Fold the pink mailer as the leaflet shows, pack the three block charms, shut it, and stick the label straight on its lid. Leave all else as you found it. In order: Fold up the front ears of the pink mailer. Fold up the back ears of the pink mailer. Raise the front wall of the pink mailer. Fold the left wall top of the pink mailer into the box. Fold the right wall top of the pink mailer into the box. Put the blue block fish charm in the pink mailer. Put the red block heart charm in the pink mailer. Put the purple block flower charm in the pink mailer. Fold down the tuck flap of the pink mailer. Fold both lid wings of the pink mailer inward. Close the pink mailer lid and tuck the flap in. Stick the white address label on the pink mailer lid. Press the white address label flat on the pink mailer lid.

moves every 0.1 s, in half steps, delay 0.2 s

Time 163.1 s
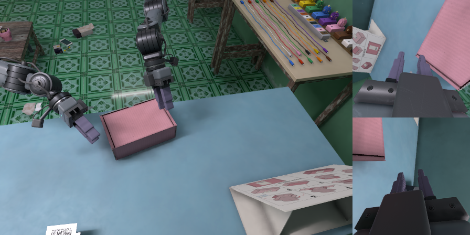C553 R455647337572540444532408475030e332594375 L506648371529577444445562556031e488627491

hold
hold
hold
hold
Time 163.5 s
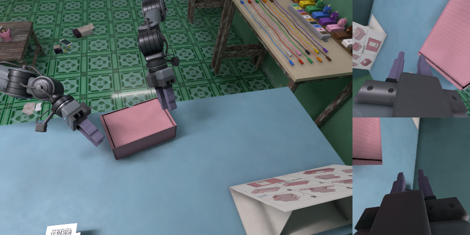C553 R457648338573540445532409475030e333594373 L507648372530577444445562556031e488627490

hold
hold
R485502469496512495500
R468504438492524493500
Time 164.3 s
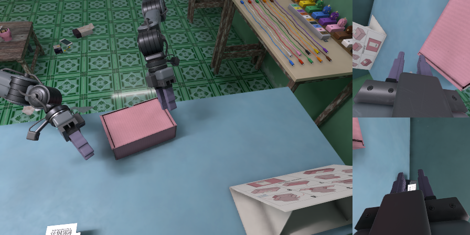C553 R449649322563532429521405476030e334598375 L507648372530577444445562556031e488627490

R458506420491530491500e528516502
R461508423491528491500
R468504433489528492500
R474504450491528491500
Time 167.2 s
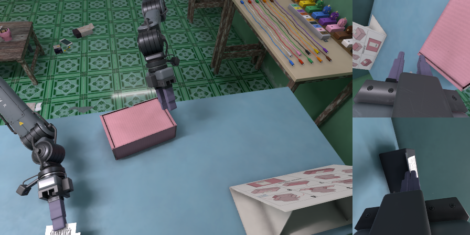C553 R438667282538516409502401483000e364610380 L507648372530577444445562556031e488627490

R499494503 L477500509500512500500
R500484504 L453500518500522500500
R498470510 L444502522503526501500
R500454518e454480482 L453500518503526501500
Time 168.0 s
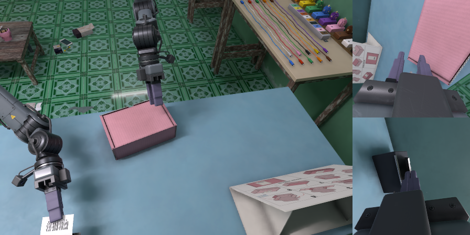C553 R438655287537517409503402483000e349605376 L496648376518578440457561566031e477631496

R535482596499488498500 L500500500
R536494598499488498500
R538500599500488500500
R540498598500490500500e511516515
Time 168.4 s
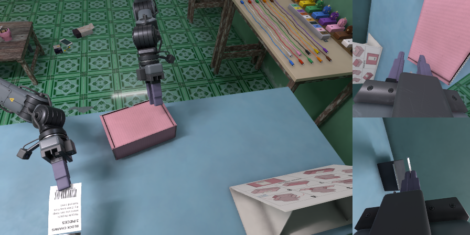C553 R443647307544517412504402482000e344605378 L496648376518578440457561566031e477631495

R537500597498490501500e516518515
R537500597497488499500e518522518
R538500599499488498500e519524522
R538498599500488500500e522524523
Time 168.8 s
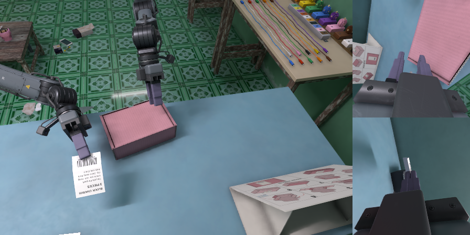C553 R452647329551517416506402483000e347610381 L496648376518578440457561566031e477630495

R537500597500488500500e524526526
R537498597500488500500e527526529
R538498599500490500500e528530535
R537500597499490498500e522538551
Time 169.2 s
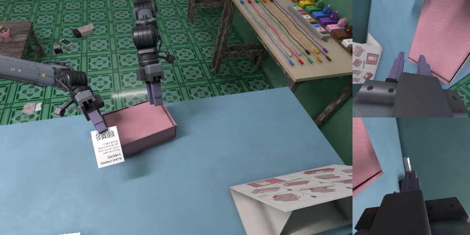C553 R460647351559517421507402484000e352615387 L496648376518578440457561566031e477630495

R537510596499490498500e515544568
R534524590500490500500e516540572
R526550568
R514570540
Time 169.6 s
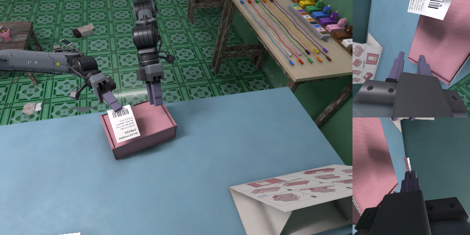C553 R468649373565517426508402484000e356624401 L496648376518578440457561566031e477630495

R506568517
R500552504
R500528500
R500510500
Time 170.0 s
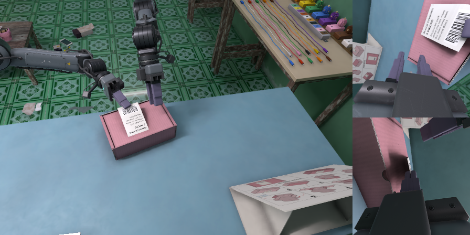C553 R471661380566517426508402485000e359627408 L496648376518578440457561566031e477630495

hold
hold
hold
hold
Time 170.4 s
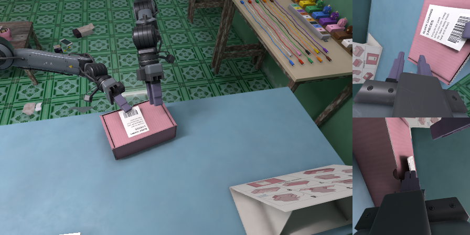C553 R470664381566517427508402484000e360627409 L496648376518578440457561566031e477630495

R499498498
hold
hold
hold
L481510489
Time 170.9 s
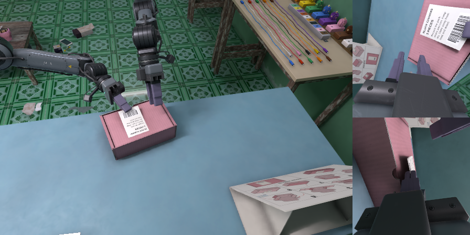C553 R470664380566517427508402484000e360627409 L496648376518578440457561566031e477630496

L463520478503500501500
R499500498 L450530470507500501500
L444538467514502502500
L450544470521502501500
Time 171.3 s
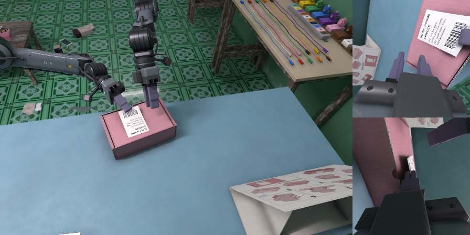C553 R470664380566517427508402484000e360627409 L491651373518579441457560567031e480629492

L460544477521502501500
L476538487521502503500
L489534496521502503500
L497526499513502500500
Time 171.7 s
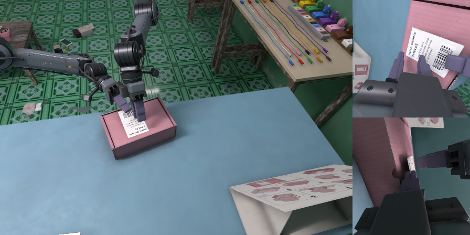C553 R470664380566517426508402484000e360627409 L481661367516587453457549576031e478627481

R500500500500500500516 L501520502504500500500
R500492500
R497486499
L501516502
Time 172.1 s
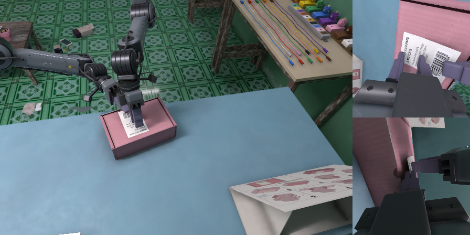C553 R470665380566518427509402484000e360627409 L480664366515591460457542580031e476626478

hold
hold
R497500508
R486500522
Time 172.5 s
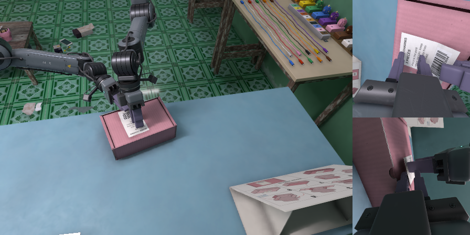C553 R470663380566517427508402484016e359627408 L480665367515591461457542580031e476626478

R472498538 L500508500
R448486536e446506526 L500502500
R432472521e420500527 L503496496
R422464499e408488517 L514488469
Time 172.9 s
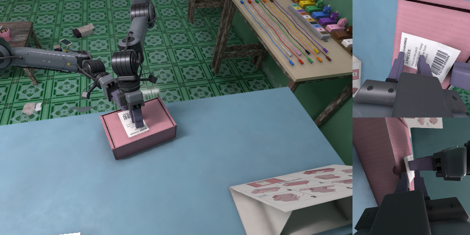C553 R466662386566517427508402484016e353628412 L480665367515591461457542580031e476626478

R426458484e413480504 L528484442
R432460479 L522500454
R443466483499500498540 L508522485
R465482497500500500540 L502522504
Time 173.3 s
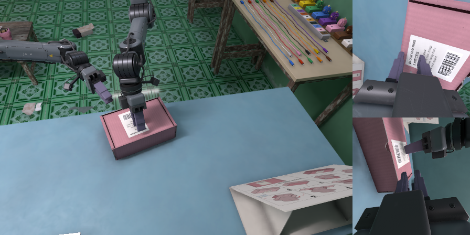C553 R449654385566517427508402484016e335624413 L484663359515591460457542580031e476623471

R489494501500500500540 L500514504
R500500500500500500540
R500502500500500500540
R498500501500500500540
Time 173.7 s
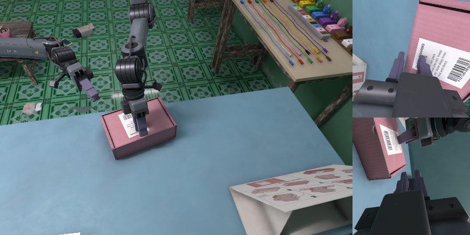C553 R443650383566517427508402484017e330622411 L484664358515590460457542580031e477623470

R501500502500500500540
R501500502500500500540
hold
R498500501
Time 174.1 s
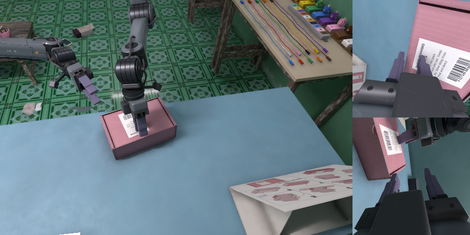C553 R443650383566517427508402484060e330622411 L484664358515590460457542580031e477623470

hold
hold
L500512504
L500506504
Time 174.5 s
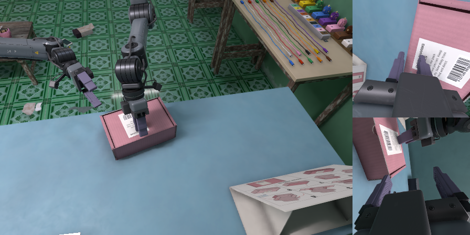C553 R443650383566517427508402484093e330622411 L484664358515590460457542580031e477623470

L498498510
L483486539
L468476568
L459488581
L462504578
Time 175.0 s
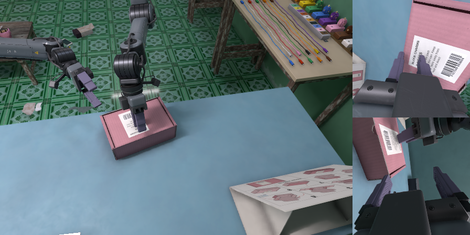C553 R443650383566517427508402484093e330622411 L481661366515590460457542580031e476626477

L476522551
L490532520
L496522502
hold
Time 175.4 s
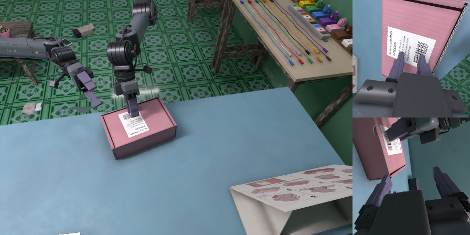C553 R443651383566517427508402484093e330622411 L475664377515590460457542580031e478629487

L500506500
L500502500
L500498500
L502490499
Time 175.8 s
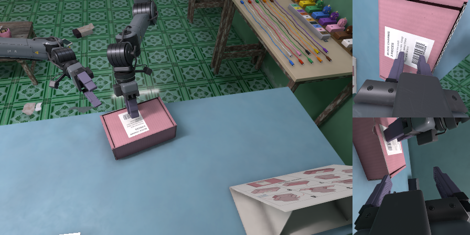C553 R443651383566517427508402484093e330622411 L475665377515591460457542580031e478629488

L513472505494500496500
L528456511488500494540
L547448520486500493540
L559446523486498493540
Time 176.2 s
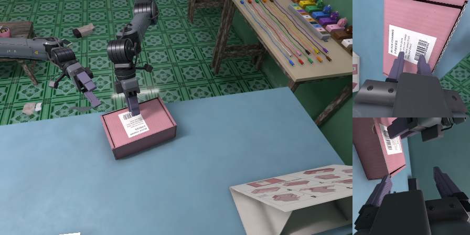C553 R443650383566517427508402484093e330622411 L477661378517589457458545579031e479629489

L559454521486498493540
R500500500 L550466516488500494540
L531480510494500496529
hold
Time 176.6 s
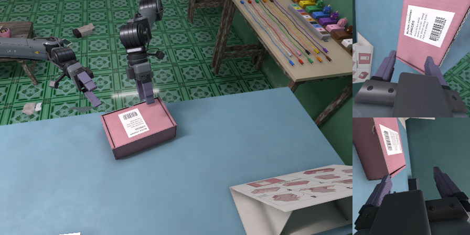C553 R443650383566517427508402484093e330622411 L490649383521583448460556573071e484629498

hold
hold
hold
hold
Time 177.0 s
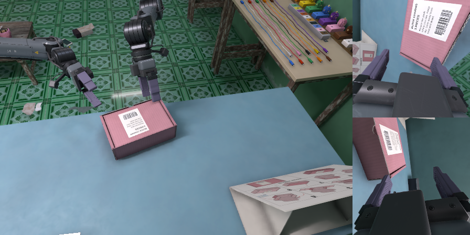C553 R443650383566517427508402484093e330622411 L491648383522582447460557572093e484629499

hold
hold
hold
hold
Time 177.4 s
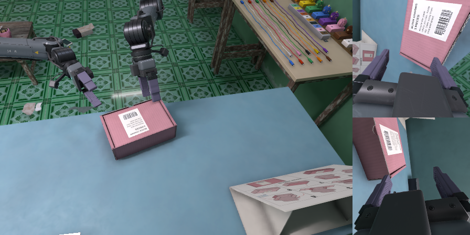C553 R443650383566517427508402484093e330622411 L491648383522582447460557572093e484629499

hold
hold
hold
hold
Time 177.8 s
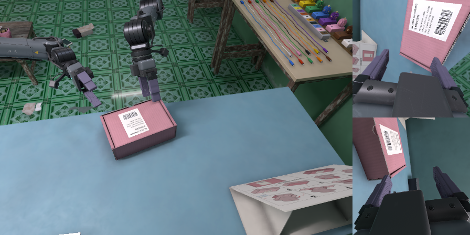C553 R443650383566517427508402484093e330622411 L491648383522582447460557572093e484629499

done
